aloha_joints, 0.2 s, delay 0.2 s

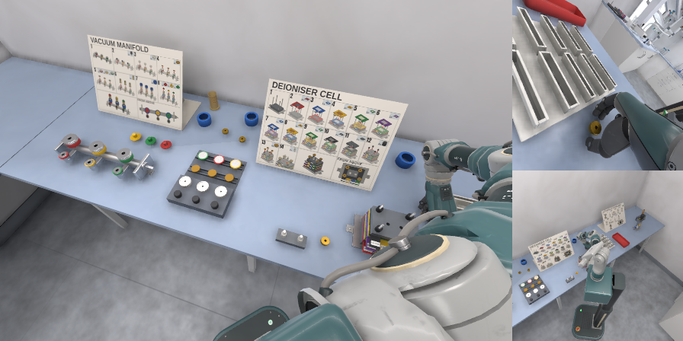R joints 19 78 -68 47 -79 80 -22, 148 -672 15, 0 -1 -100, -97 25 0, 41, tips 15 19 124, 24 75 125, 6 75 125, -10 40 66, -22 39 59. Torso joints 806. Base. Head -27 55. Camera 115 -40 717, 51 -25 -82, -45 -89 0
[0.326, 1.355, -1.193, 0.816, -1.381, 1.401, -0.385, 0.43, 0.015, 0.019, 0.124, 0.024, 0.075, 0.125, 0.006, 0.075, 0.125, -0.010, 0.040, 0.066, -0.022, 0.039, 0.059, 0.806, 0.000, 0.000, 0.000, -0.468, 0.961]

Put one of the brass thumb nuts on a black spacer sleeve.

[0.327, 1.356, -1.193, 0.818, -1.382, 1.400, -0.382, 0.33, 0.015, 0.024, 0.124, 0.024, 0.070, 0.125, 0.006, 0.070, 0.125, -0.010, 0.040, 0.066, -0.022, 0.039, 0.059, 0.806, 0.000, 0.000, 0.000, -0.467, 0.960]
